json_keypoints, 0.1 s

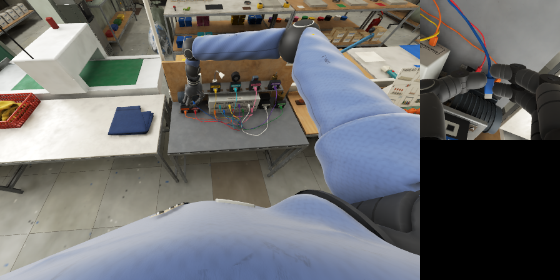R 833 51 186, 5 5 -100, -50 87 2, 5, tips 0 -16 158, 15 9 159, -15 14 160. Base. Camera 127 -8 876, 52 -3 -85, -6 -100 0
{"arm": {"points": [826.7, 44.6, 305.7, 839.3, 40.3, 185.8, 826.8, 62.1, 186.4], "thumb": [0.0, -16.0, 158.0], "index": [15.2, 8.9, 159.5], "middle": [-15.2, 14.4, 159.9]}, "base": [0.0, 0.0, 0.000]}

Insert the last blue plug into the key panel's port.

{"arm": {"points": [846.8, 43.3, 314.9, 856.5, 39.7, 194.9, 849.4, 58.4, 195.5], "thumb": [0.0, -1.9, 149.4], "index": [15.2, -1.2, 153.4], "middle": [-15.2, 2.2, 153.1]}}
